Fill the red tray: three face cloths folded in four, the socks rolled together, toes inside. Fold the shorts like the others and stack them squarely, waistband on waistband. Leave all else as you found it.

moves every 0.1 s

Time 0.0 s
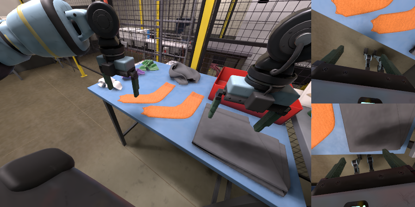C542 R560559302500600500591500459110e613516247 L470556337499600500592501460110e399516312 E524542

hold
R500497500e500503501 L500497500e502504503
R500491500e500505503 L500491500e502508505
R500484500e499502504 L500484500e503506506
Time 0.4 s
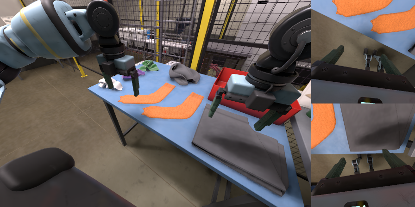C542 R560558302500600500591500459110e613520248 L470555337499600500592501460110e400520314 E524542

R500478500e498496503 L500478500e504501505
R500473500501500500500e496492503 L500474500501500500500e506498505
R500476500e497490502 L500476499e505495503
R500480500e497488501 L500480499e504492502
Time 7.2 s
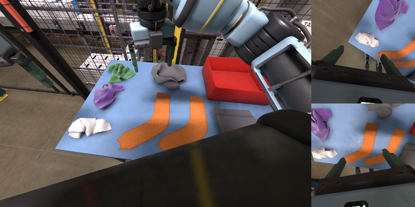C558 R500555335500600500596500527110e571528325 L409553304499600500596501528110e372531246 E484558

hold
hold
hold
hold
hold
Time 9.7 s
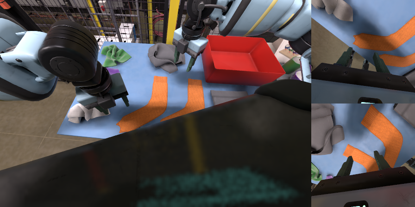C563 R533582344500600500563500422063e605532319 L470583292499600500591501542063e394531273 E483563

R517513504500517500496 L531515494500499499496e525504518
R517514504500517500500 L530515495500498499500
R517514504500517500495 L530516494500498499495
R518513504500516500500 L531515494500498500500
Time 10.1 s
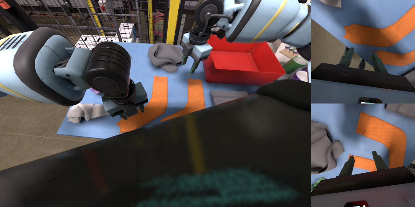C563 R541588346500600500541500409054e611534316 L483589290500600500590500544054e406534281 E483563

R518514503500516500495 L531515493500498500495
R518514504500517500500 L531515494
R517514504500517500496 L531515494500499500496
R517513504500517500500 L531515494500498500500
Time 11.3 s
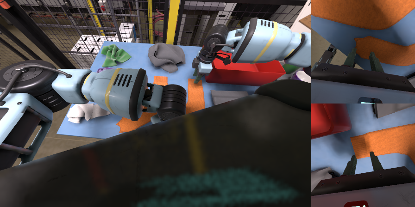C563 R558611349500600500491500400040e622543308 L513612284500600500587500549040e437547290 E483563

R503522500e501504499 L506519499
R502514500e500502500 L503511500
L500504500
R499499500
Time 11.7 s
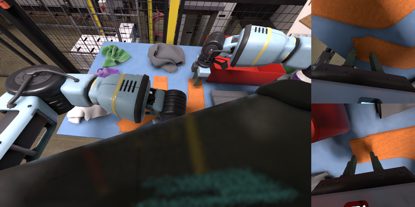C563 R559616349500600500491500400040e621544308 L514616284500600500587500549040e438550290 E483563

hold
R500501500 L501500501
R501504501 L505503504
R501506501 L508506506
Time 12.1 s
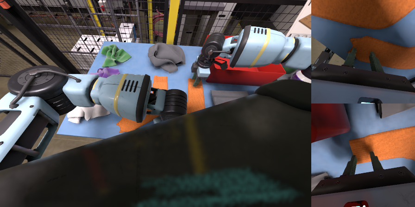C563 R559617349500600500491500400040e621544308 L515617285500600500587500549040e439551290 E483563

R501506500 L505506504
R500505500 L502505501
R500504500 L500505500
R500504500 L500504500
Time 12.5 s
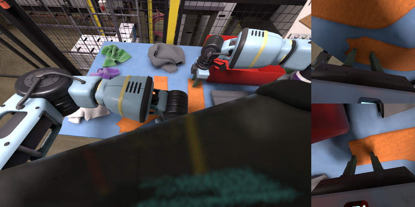C563 R559619349500600500492500400040e621545308 L516619286500600500587500549040e441552290 E483563

R500503500
L500501500
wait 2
R500501500500500500490 L500501500500500500490
R500501500500500500490 L500501500500500500490
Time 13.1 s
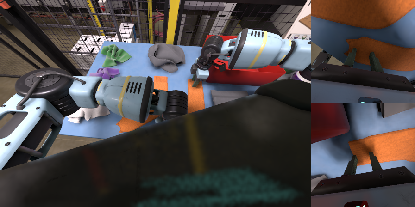C563 R559619350500600500492500400031e621545308 L516620286500600500587500549032e441552290 E483563

R500502500500500500496 L499501500500500500490
R500502500500500500503 L499501500500500500503
R500501500500500500492 L500501500500500500496
R500501500499500500490
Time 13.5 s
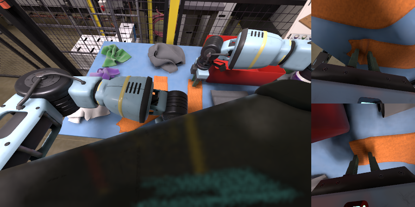C563 R559619350500600500492500400024e621545308 L516620286500600500587500549026e441552290 E483563

R500501500499500500496
R500502500500500500503
R500502500500500500493 L500501500500500500490
R501501499500500500490 L500501501500500500490
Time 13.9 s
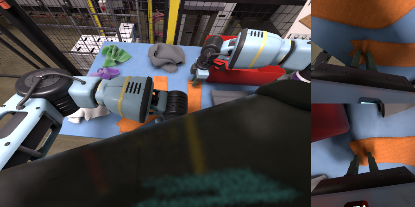C563 R559620350500600500492500400019e621545309 L516620286500600500587500549016e441552290 E483563

L500501501500500500504
R500502500500500500504
R500502500500500500496 L499501500500500500490
L499501500500500500490
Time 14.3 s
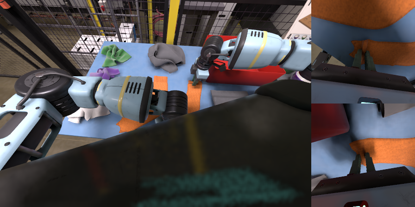C563 R559620350500600500492500400013e621545308 L516620286500600500587500549011e441552290 E483563

hold
L500501500500500500503
R501501500499500500494 L500501500500500500497
R501501500499500500494
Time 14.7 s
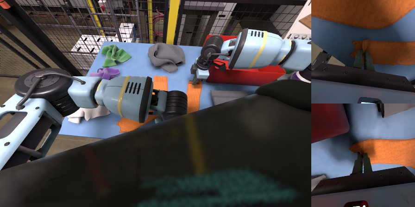C563 R559619349500600500492500400005e621545308 L516620286500600500587500549006e440552290 E483563

R500501500500500500503
L500501500500500500503
hold
R500501500500500500495 L500501500500500500495
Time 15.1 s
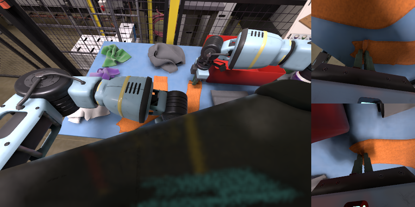C563 R559619349500600500492500400007e621545308 L516620286500600500587499549007e440552290 E483563

hold
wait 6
R500500501 L500500500
R500493500 L500493501
R500486499 L500485501
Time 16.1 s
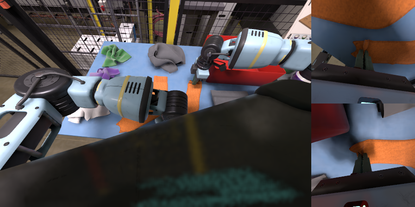C563 R559618349500600500492500400003e621545308 L516618286500600501587499549004e440552290 E483563

R500481499 L500481501
R499481499 L500482500
R499481499 L501481501
R499483499 L501483501499500501500e501487502
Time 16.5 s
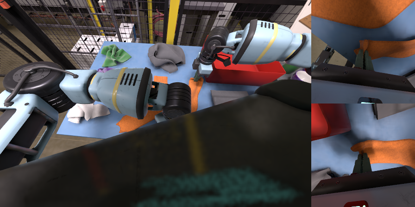C563 R558610349500600500492500400003e622542307 L516610287500600501587499549004e440548290 E483563

R500489500 L501489501
L500497500
hold
hold
hold
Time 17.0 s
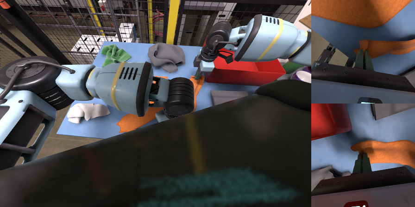C563 R558607349500600500492500400003e622541307 L517607287500600500587500549004e440545291 E483563

R486499501 L487499502500499500500
R471498501500499500500 L475498503
R465498501 L470498504500499500500
R465498501500499500500e475498518 L470498504500499500500
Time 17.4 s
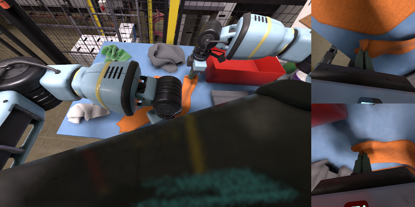C563 R548607349500600500492500400003e616542313 L508607288500600500587500550004e432545290 E483563

R467498501 L471497504500499500500
R467497502500499500500 L471497503500499500500
R466498501500498500500 L471498503
R467498501 L472499504500499500500
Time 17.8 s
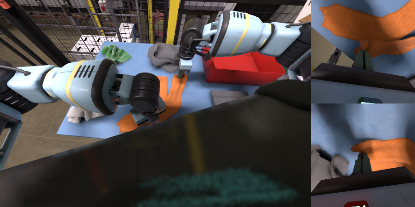C563 R533606350500600500494500400003e604542320 L495606289500600500586500551004e418544286 E483563

R472501502 L475501503500498501500
R476504502500499501500 L480504502e483497493
R478505501 L482505502
R479504501500499500500 L482505502500499500500
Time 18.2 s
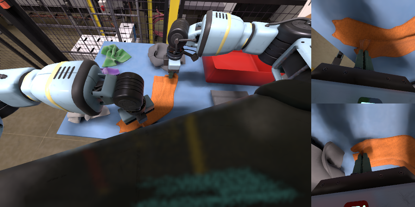C563 R522607350500600500495500400003e594543324 L485607290500600500585500552004e409543282 E483563

R478504501 L481505502
R479505502500499500500 L481505502500499500500
R485507501 L486507501
R490509500 L491509501
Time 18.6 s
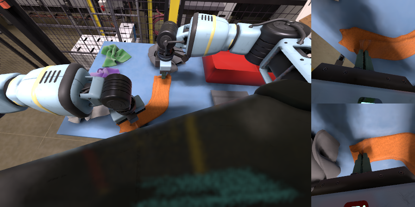C563 R514609351500600500497500400003e586545326 L478609291500600500585500553004e403544279 E483563

R492510500 L493510501
R492509501 L493509501
R492509501 L492509500
R493509500 L492509500
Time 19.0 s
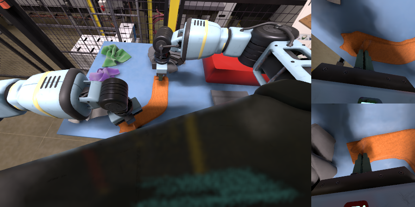C563 R510613351500600500497500400003e582547327 L474613291500600500585500553004e400546277 E483563

R496506500
L499502500
hold
L500500500
hold
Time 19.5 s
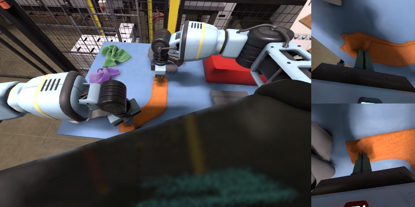C563 R509615351500600500497500400003e581548327 L473615291500600500585500553004e399547276 E483563

R499502500 L500502500
R498505501 L500505500
R498506501 L499507500
R498506501 L499506500
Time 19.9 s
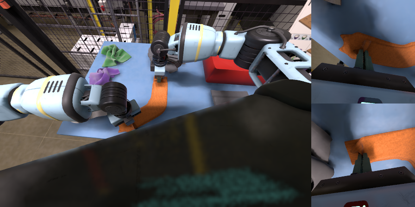C563 R508617352500600500497500400003e580549327 L473617291500600500585500553004e399548276 E483563

R499505501 L500504499
L500502499
hold
R500500500
R500500500500500500510 L500500500500500500510
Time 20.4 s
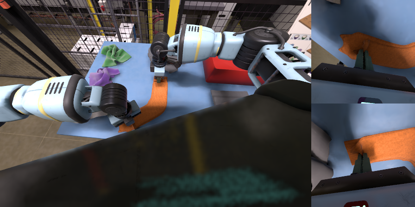C563 R508618352500600500497500400003e580549327 L473618291500600500585500553004e399549276 E483563

R500500501500500500505 L499500500500500500505
R500500502500500500505 L498500499500500500510
R500500503 L497500499
R500500504500500500514 L497500499500500500513
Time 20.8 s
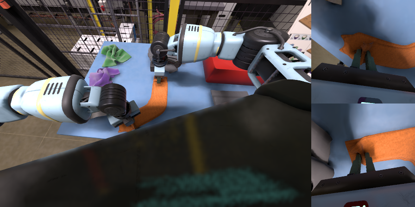C563 R508618353500600500497500400016e579549327 L472618291500600500585500553016e398549275 E483563

R500499504 L497500499e497496499
R500499503500500500508 L497500498500500500508
R500500503 L497499498
R500500503500500500508 L497499498500500500508
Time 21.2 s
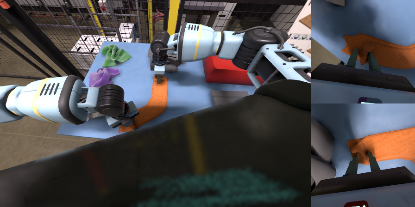C563 R508618354500600500497500400030e579549327 L471618290500600500585500553031e397548274 E483563

R500500503 L497500499
R500499504 L497500499
R500493503 L496494498
R501484503e501488501 L495484498
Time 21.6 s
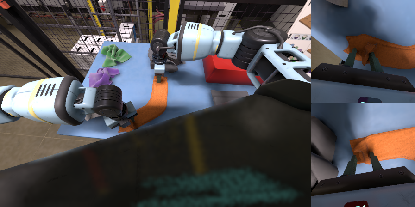C563 R508616355500600500497500400038e579549327 L469616289500600500585500553039e396547273 E483563

R501478502 L495478497
R500477502 L496477497
R500484501 L497484498
L498493500
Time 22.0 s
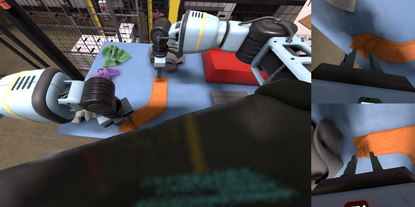C563 R508608357500600500497500400038e579544328 L468608288500600500585500553039e393543272 E483563

hold
L500500500
L500500500500500500496
L497505498500501500500
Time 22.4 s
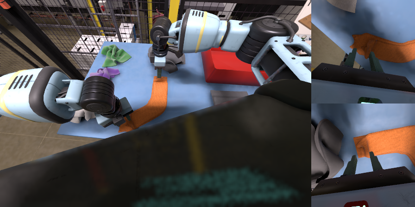C563 R508608357500600500497500400038e579544328 L467608288500600500585500553035e393542272 E483563

L493513496500504500495
L490519494500505500500
L489520494500506500500
L492517495
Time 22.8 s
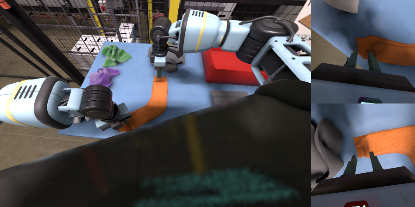C563 R508608357500600500497500400038e579544328 L463615286500600500588500547030e390546269 E483563

L497512498500502500500
L500509500
L501508500e501502501
L500507500e501501501
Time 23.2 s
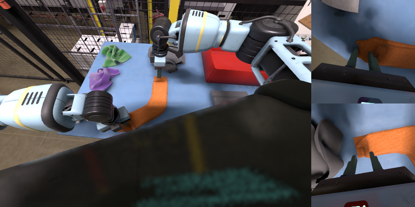C563 R508608357500600500497500400038e579544328 L463620286500600500589500545030e390549268 E483563

L500503500500500500494
L500502500
L501503501500500500490
L502503501500500500491
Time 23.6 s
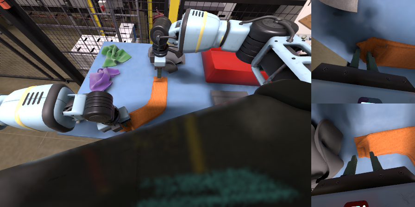C563 R508608357500600500497500400038e579544328 L463620286501600500589499545019e390548268 E483563

L502502501499499501491
L501502501
L501503501500500501500
L502503501500500500497
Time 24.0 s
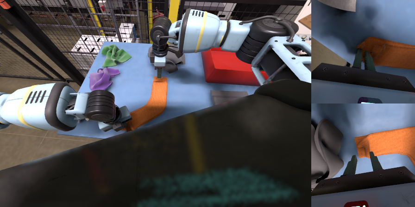C563 R508608357500600500497500400038e579544328 L464620287500600500589500546010e391548269 E483563

L503503501500500500495
L502503501
L502503501
hold
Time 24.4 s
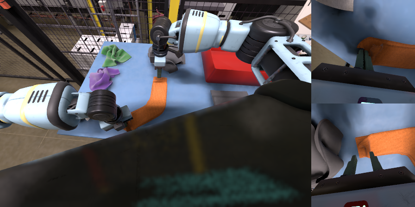C563 R508608357500600500497500400038e579544328 L465620287500600500589500545003e392549270 E483563

hold
L501503500
hold
L502499501
L503494501
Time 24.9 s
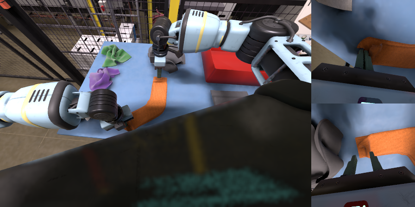C563 R508608357500600500497500400038e579544328 L466619287500600500589500545003e392549270 E483563

L505490502
R500499500 L505487503
L504490502
hold
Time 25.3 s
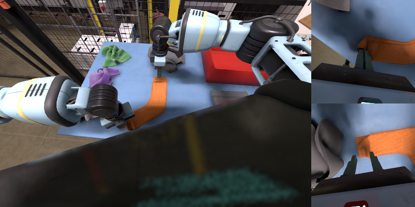C563 R508607357500600500497500400038e579544328 L468615288500600500589500546003e394546272 E483563

L500499500
hold
L500500500
hold
L502498501498500503500
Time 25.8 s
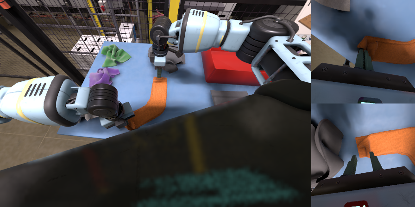C563 R508607357500600500497500400038e579544328 L468615288500600500589500546003e394546272 E483563

L505494503496500508500
L507491504494500511500
L507491503494500512500
L508493504494500512500e533489520
